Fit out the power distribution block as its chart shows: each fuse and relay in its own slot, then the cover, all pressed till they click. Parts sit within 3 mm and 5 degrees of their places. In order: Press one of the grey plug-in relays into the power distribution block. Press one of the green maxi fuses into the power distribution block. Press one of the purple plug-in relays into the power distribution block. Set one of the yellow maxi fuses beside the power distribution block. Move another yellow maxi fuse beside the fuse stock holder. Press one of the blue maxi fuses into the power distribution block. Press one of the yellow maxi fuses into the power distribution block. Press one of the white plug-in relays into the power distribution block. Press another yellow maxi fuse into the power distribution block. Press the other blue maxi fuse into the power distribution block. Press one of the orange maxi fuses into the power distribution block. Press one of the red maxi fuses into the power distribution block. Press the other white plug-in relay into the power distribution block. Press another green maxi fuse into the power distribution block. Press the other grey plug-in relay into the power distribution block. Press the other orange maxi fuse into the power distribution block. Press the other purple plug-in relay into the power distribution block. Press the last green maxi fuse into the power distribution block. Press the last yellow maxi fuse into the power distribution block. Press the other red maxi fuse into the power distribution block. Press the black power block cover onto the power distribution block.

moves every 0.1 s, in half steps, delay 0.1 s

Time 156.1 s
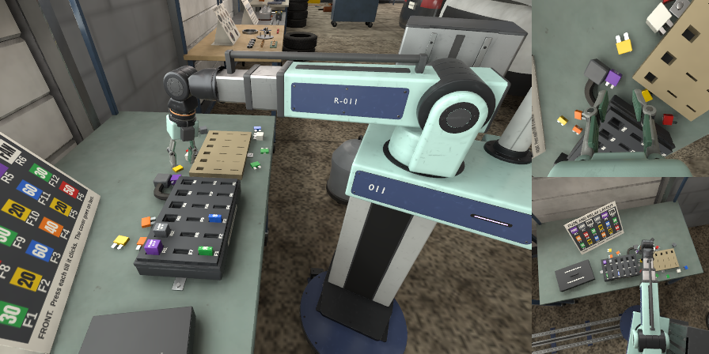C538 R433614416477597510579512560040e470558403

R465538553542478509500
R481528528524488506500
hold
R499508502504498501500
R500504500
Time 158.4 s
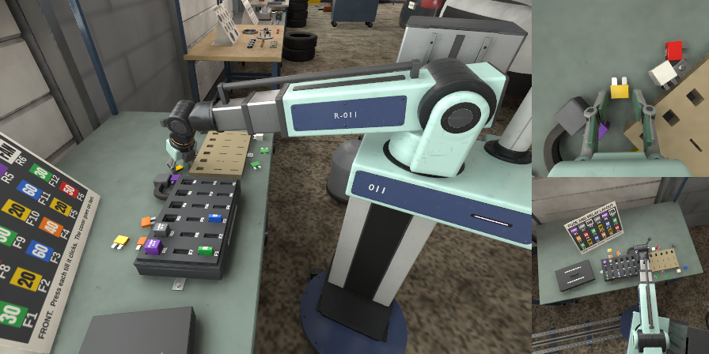C538 R428630425470590530570500571031e468574401

R500504500499500498494
hold
hold
R500504500500500500495
hold
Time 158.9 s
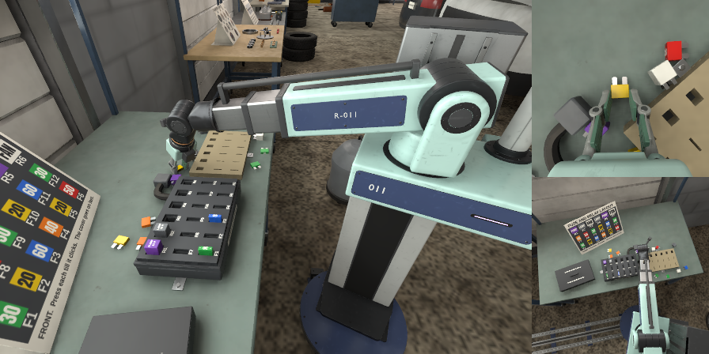C538 R428630425470590530570500571028e468574401

hold
hold
R501484496498500499500
R505460488491504498500
R519428464477512498500
R534410435459524495500
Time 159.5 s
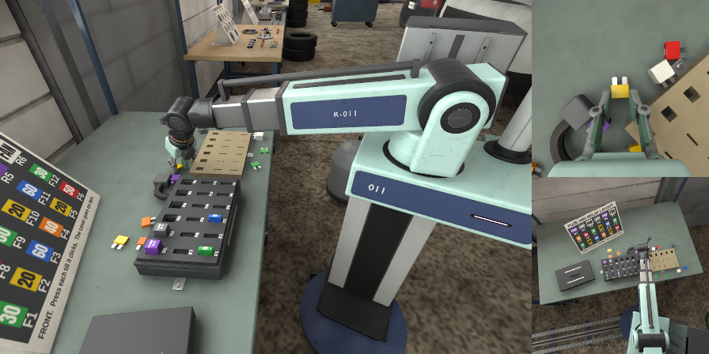C538 R428625423471592527572503569028e469569401

R550410405442534491500
R559420384430540488500
R567434369421542485500
R572446362416542480500
R573456357413540477500
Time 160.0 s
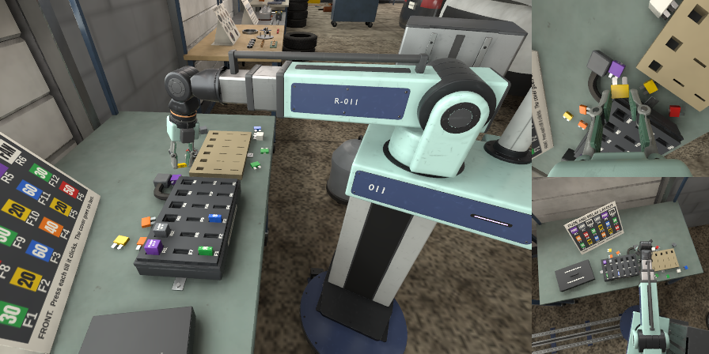C538 R440610401481597489588522541028e475554400

R574462357412536475500
R574468355411534473500
R576474354411530471500
R576480354410526469500
R576484354412522466500
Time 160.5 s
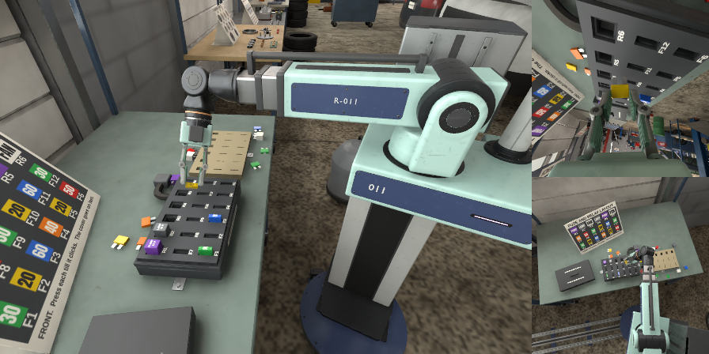C538 R455604371489578438598519506028e485558400

R571498366419516469500
R561512383428512474500
R543528417449508481500
R527538449468504488500
R512532476
